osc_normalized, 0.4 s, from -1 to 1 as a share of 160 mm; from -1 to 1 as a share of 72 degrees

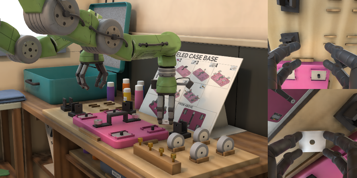R 613 -47 57, 0 0 -100, -66 -75 0, 36, tips 18 -25 146, 18 27 147, -18 27 146, -18 -28 146. L 495 288 134, 0 0 -100, 100 -1 0, 43, tips 19 29 147, 18 -29 147, -18 -29 147, -18 29 147. Base. Camera -167 -1060 404, 53 83 -19, 84 -54 0

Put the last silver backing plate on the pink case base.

[-0.407, -0.229, 0.133, -0.002, -0.002, -0.470, 0.66, 0.000, 0.000, 0.000, 0.000, 0.000, 0.000, 0.000, 0.000, 0.000, 0.000, 0.000, 0.000, -0.003, 0.000, 0.002, 0.000, 0.000, 0.000, 0.32, 0.000, 0.000, 0.000, 0.000, 0.000, 0.000, 0.000, 0.000, 0.000, 0.000, 0.000, 0.000, 0.000, 0.000, 0.000]
